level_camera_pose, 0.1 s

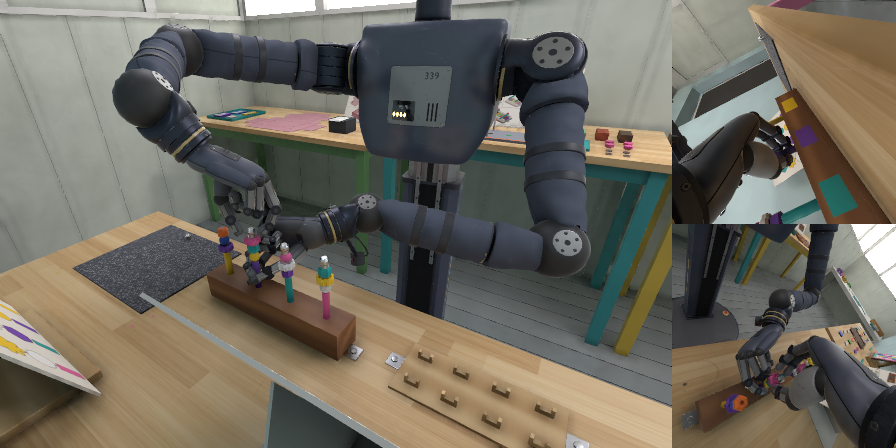R -142 256 497, 2 100 -8, 100 -1 9, 20, tips 14 30 124, 24 65 126, 6 65 125, -10 41 61, -22 40 54. L -141 342 486, -54 26 -80, 83 0 -56, 0, tips 15 -41 123, 23 -53 125, 6 -48 123, -10 -43 56, -22 -42 51. Base. Camera 407, -1 46 89, 100 3 0
R464564374502600492600499509020t500500500i500500500m500500500r500500500l500500500 L465586371446526420583500444000t500500500i500500500m500500500r500500500l500500500 B500500500

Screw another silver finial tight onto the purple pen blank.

R465564374502600492585502552021t501499500m500501500r500500501l501500504 L465586374446526420583500444000t504468483i494526484m499511493
